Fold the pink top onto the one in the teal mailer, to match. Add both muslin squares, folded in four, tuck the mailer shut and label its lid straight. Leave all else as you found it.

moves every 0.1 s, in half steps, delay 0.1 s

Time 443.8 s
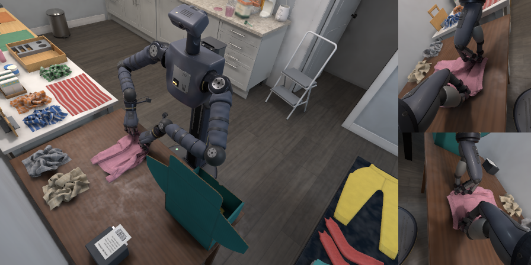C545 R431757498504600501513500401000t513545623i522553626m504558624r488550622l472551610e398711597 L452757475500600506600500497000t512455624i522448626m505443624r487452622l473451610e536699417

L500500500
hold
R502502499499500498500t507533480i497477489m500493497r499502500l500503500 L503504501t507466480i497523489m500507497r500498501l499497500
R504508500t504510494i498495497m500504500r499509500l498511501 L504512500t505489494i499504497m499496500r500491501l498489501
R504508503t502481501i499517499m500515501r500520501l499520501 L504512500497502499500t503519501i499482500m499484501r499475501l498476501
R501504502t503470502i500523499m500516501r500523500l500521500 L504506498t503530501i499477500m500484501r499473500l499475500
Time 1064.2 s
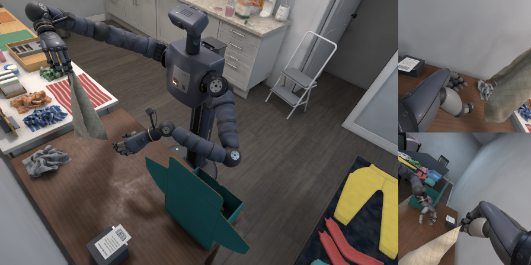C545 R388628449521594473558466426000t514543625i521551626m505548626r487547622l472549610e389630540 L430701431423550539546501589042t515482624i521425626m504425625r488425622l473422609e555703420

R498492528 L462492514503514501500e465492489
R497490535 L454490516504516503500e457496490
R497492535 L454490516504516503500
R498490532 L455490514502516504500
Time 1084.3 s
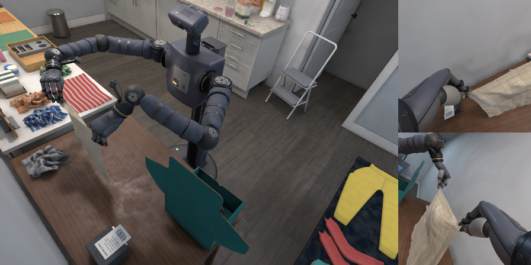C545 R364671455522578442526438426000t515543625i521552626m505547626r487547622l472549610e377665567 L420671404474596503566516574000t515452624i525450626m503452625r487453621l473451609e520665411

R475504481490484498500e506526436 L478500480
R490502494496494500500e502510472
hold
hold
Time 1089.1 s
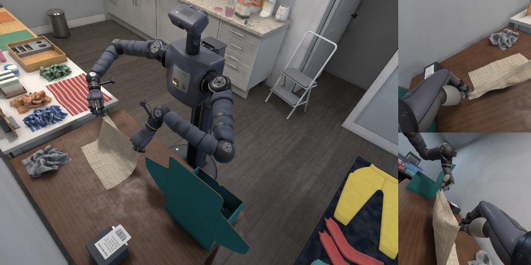C545 R394717488523578441528437428000t515543625i521552626m505547626r487547622l472549610e390684610 L450717438489598519567493574000t515452624i525450626m503452625r487453621l473451609e543686412

R517524521e514508520 L519524520
R519524520e514510520 L519526520504500496500
R519524520501502502500e515506521 L517524521504500496500
R518526522503502501500e517508521 L517526521504500496500
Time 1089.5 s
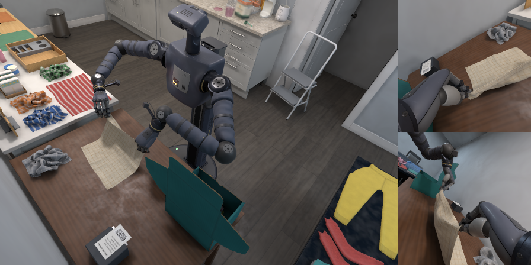C545 R398722493522578442528438427000t515543625i521552626m505547626r487547622l472549610e394686614 L454722442492597522566489574000t515452624i525450626m503452625r487453621l473451609e545688412

R517524521e516508519 L518522518
R513514512e510506511 L513514512502500499500
L504504504502500499500
hold
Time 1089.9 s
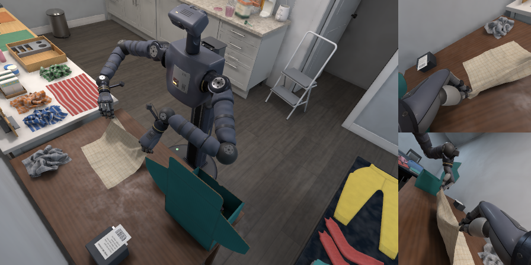C545 R401726496521579442527438426000t515543625i521552626m505547626r487547622l472549610e396687617 L457726446493597524566487574000t515452624i525450626m503452625r487453621l473451609e547689413

hold
L500500500
hold
R501500502 L501500502
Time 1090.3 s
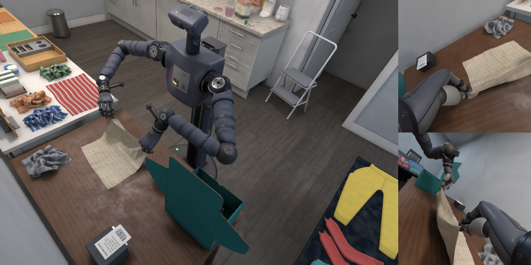C545 R401726496522579442527438426000t515543625i521552626m505547626r487547622l472549610e396687616 L457726446494597524566486574000t515452624i525450626m503452625r487453621l473451609e547689413

R501498502
hold
hold
hold
R502516504501502502500 L496506496
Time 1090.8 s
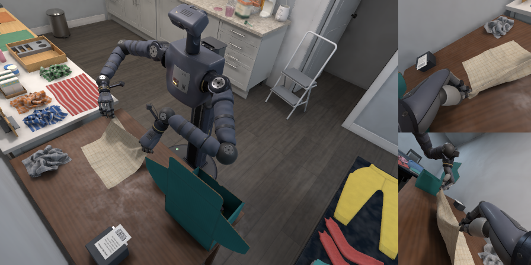C545 R401726496522579442527438426000t515543625i521552626m505547626r487547622l472549610e396687617 L457726446494597524566486574000t515452624i525450626m503452625r487453621l473451609e546689413

R504530507504502503500 L491514491
R504536507 L487518488
R500532504505500502500 L485518488
R490520494 L479512481
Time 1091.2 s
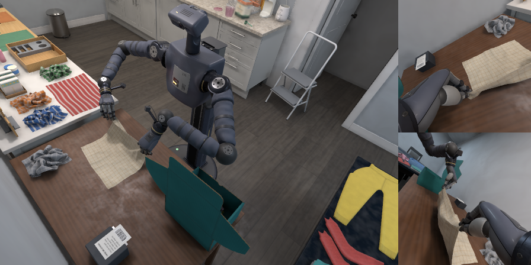C545 R402732498520580444527440425000t515543625i521552626m505547626r487547622l472549610e397689617 L455729444494597524566486574000t515452624i525450626m503452625r487453621l473451609e546691414

R479508481505498502500 L475506477499498498500
R475502477505496502500 L470504472
R470500477504496503500 L469504473499498498500
R472502476504494503500 L470504472497498499500
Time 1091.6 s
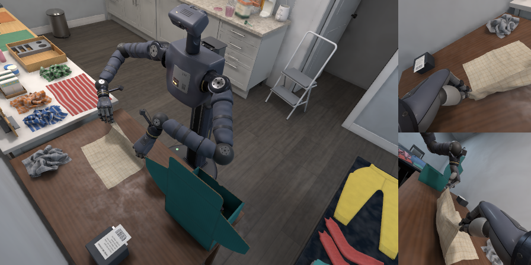C545 R398734495520582447529443423000t515543625i521552626m505547626r487547622l472549610e395691613 L450731440494597524566486574000t515452624i525450626m503452625r487453621l473451609e542691414

R472502476505494502500 L471502474497498499500
R472500476505496502500 L470502472497498499500
R472502476505496502500 L470504472499498498500
R472508476504496503500e486510464 L470512472498498496500
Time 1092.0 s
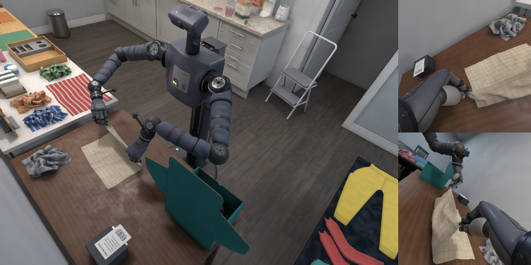C545 R392735490521584450533446423000t515544625i521552626m505547626r487547622l472549610e392695606 L443732434495597522564486575000t515452624i525450626m503452625r487453621l473451609e537692414

R471514474506496504500e486508462 L469520475498496496500e473500500
R471516474506496504500e488512459 L469522475
R470516472506496504500e490512458 L470522472501496497500
R471518474506496504500 L472524471
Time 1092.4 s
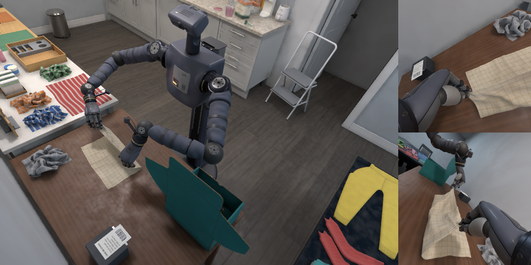C545 R385738483521587455537450422000t515544625i521552626m505547626r487547622l472549610e389698595 L435736427497598522562485577000t515452624i525450626m503452625r487453621l473451609e530692414

R471518474506496504500 L470522472501498497500
R471518474506496504500 L470522472500496496500
R471518474506496504500 L469522475
R475520477506496504500 L473524478499496498500
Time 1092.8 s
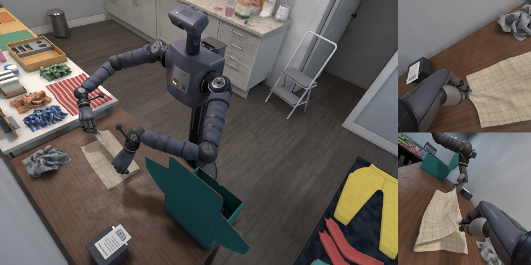C545 R379742478521589460541455421000t515544625i521552626m505547626r487547622l472549610e387701585 L429741421500597523560482578000t515452624i525450626m503452625r487453621l473451609e524693416

R478522478507496505500 L478526480499496498500
R478524480507494505500 L481526480501496497500
R479524481504496504500 L481526480501496497500
R478524482504496504500 L479528481
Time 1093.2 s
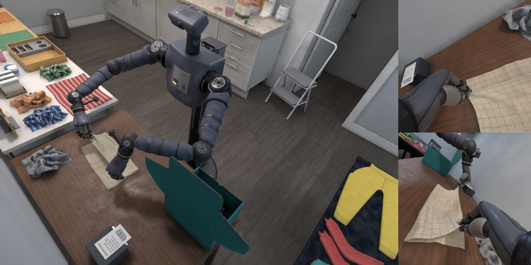C545 R374747474520591465544459420000t515544625i521552626m505547626r487547622l472549610e387702577 L425746417501597523558481579000t515452624i525450626m503452625r487453621l473451609e520695417

R478524482506496504500 L480528483498498496500
R478524480506496504500 L481526480500496496500
R479524481507496505500 L482522482
R487514488 L489514488499498498500
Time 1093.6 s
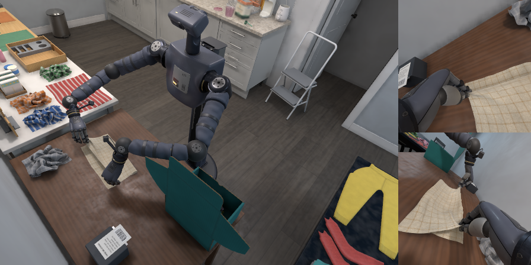C545 R369753469519593469548464420000t515544625i521552626m505548626r487547622l472549610e387703565 L420753413503597523555479581000t515452624i525450626m503452625r487453621l473451609e513697420

hold
hold
hold
hold
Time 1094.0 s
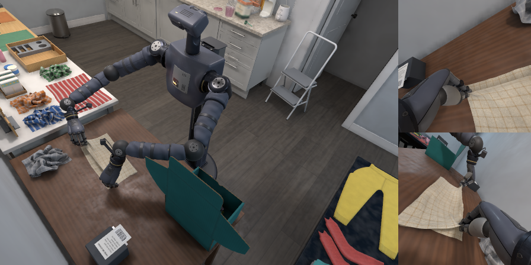C545 R368754468518594471549466420000t515544625i521552626m505548626r487547622l472549610e387703564 L419754412503597523555479581000t515452624i525450626m503452625r487453621l473451609e512697421

R496506496503498501500 L496508496
R492512493504496503500 L491514491
R491514491504496504500 L489516488
R492514493506496504500 L489516488
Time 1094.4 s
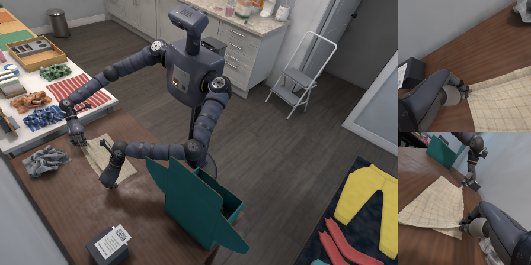C545 R367756467517595473551468420000t515544625i521552626m505548626r487547622l472549610e387702560 L417756411503597523555479581000t515452624i525450626m503452625r487453621l473451609e510697422

R492512493506496504500 L490516489
R492512493504498504500 L491514491
R496508496 L495508494
R497502499
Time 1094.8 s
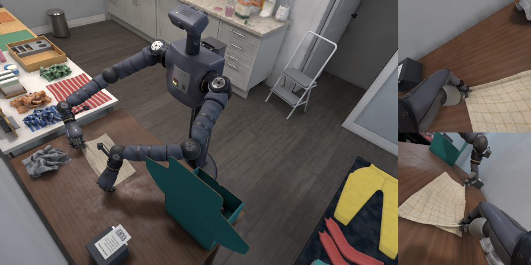C545 R365759466515596476554472420000t514544625i521552626m505548626r487547622l472549610e388702555 L415759409503597523555479581000t515452624i525450626m503452625r487453621l473451609e508698423

hold
hold
hold
R496500500503500501500t503522491i499485494m500494496r500502500l499502500 L498502496t502483493i495512495m501504498r500498501l499498500
R494500501t501505497i500499499m499507499r499512501l497510501 L496502493t501500498i496500499m500493500r499488502l498492501
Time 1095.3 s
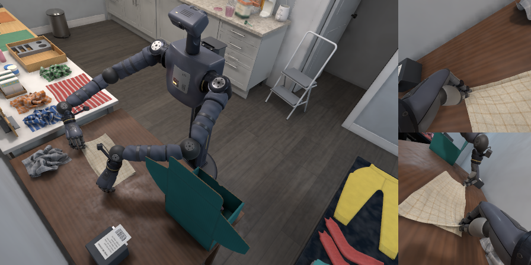C545 R365759466515596476554472420000t514544625i521552626m505548626r487547622l472549610e388702555 L415759409503597523555479581000t515452624i525450626m503452625r487453621l473451609e508698423

R493500499t500483500i499517501m499524502r499522501l499524501 L495500491t500520501i497484501m500481501r499478501l498478501
R494500501503500501500t500478499i498522500m499523499r500525501l501525500 L495500491t501529501i498477500m499472502r500478500l500477500
R496500500t501473499i499523499m500518499r501515499 L495498494499500503500t502531501i499476499m501479500r501486499
R496500500t500484499i499513498m500510498r501509499l502508499 L493500495t500516500i498483498m502485499r501490499l501490499
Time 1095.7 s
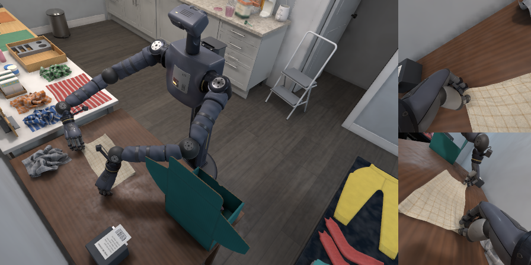C545 R363759466515596478554474420018t515532625i521564627m504567627r486567623l471570611e388701553 L414759407503597523555479581015t515467624i522438627m503436626r486434623l471432610e507698424

R495500498503500501500t500493500m500505500l501504499 L495502494t500505500i499494499m502490499l501494499
R493502499t500497501m500502500 L495502494m501492500l501496500
R493502499501498502500t499498500 L494502492i500501500r500498500
R492500502502498504500t499497500 L494500492i500501500
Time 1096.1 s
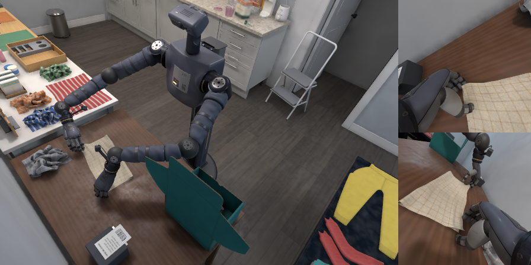C545 R362758466514597480554475420043t516519624i521576625m504577626r487576622l473578609e388700551 L413759405502597522555480581045t515483625i521423625m505422624r487424622l472421609e505697424

R487492502504500504500t498497500 L493494490498504501500e496488497
R485482501506498504500 L491486487496508504500m499498501
R482476500508498503500t500501500 L492478484492508506500m499502501
R485474501507498505500 L494474488492510506500m499504501
